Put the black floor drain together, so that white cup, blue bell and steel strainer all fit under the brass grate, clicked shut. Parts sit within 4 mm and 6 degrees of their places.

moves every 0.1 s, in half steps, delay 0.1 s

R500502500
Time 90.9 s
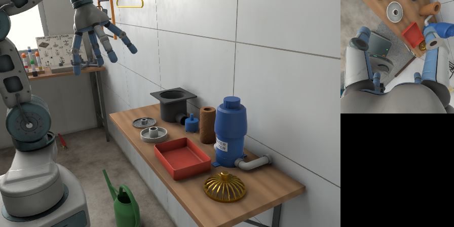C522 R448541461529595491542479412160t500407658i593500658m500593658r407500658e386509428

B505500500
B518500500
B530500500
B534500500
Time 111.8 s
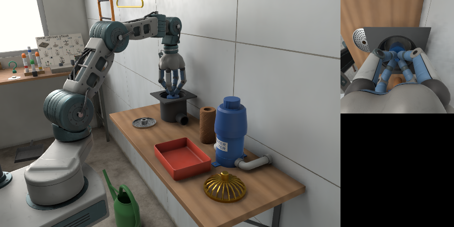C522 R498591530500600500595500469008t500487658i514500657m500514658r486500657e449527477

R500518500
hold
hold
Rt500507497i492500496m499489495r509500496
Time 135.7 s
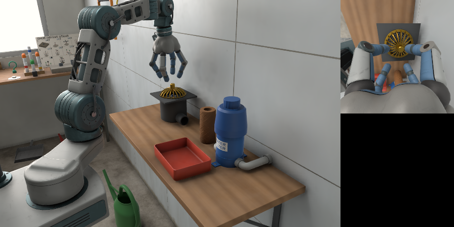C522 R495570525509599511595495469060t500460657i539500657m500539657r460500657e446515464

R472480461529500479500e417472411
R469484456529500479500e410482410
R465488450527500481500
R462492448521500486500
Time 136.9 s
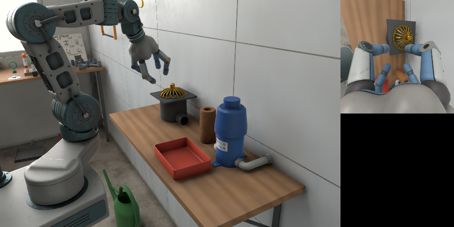C522 R482564507530586541593484466060t500460657i539500657m500539657r460500657e411511430

hold
hold
hold
hold
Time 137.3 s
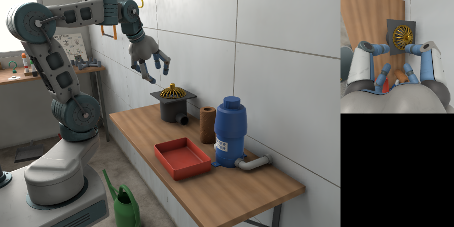C522 R482564507530586540593484466060t500460657i539500657m500539657r460500657e411511430

hold
hold
hold
hold
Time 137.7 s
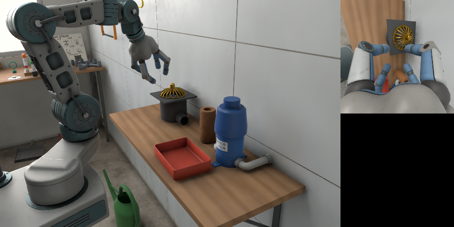C522 R482564507530586540593484466060t500460657i539500657m500539657r460500657e411511430

done
